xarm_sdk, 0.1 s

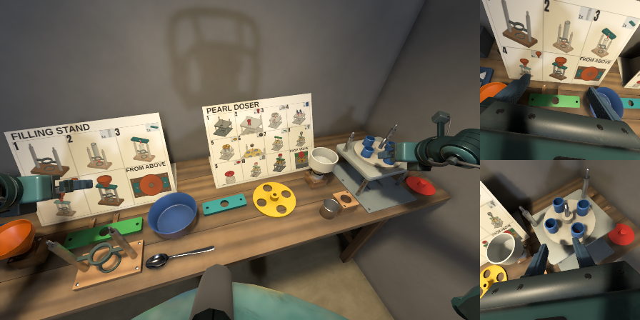R 511 -509 193, 70 -13 -70, -18 -98 0, 48. L 451 382 225, 70 4 -71, 5 -100 -1, 110. Base. Camera 112 -8 578, 74 -7 -67, -10 -99 0
right.set_servo_cartesian([510.9, -509.3, 193.0, 179.6, -45.5, -10.0])
right.set_gripper_position(368)
left.set_servo_cartesian([451.3, 381.8, 224.8, -179.3, -44.5, 2.4])
left.set_gripper_position(850)
base.move(0.0, 0.0, 0.0)

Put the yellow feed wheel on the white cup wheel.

right.set_servo_cartesian([487.6, -462.2, 197.0, 179.6, -45.5, 0.0])
left.set_servo_cartesian([451.1, 381.8, 225.0, -179.3, -44.5, 2.4])
base.move(0.1, -0.2, 0.0)
